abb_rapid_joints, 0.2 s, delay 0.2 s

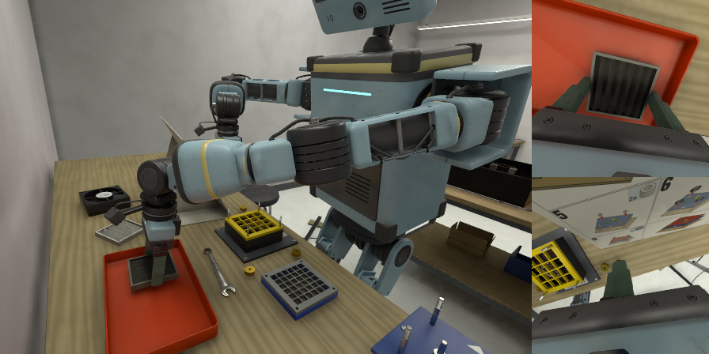R joints 101 59 -99 130 84 -83 72, 337 -241 143, -1 0 -100, 0 -100 0, 0. L joints 90 -3 -104 43 -94 67 -128, 591 8 31, 14 0 -99, 4 -100 0, 91. Torso joints 504. Base. Camera 621 542 432, -45 -82 -34, -89 46 8
T_ROB_R: MoveAbsJ [100.6,58.7,-98.9,130.0,84.3,-83.3,71.6], vmax, fine, tool0;
T_ROB_R: g_MoveTo 0.0;
T_ROB_L: MoveAbsJ [90.1,-3.4,-104.4,42.9,-94.0,67.4,-127.8], vmax, fine, tool0;
T_ROB_L: g_MoveTo 91.3;
Set_torso [504.0];
Set_base [0.0,0.0,0.0];

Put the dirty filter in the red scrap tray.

T_ROB_R: g_MoveTo 0.4;
T_ROB_L: MoveAbsJ [88.9,-4.1,-104.7,41.2,-94.3,66.5,-128.6], vmax, fine, tool0;
T_ROB_L: g_MoveTo 88.4;
Set_base [-0.2,0.2,0.0];
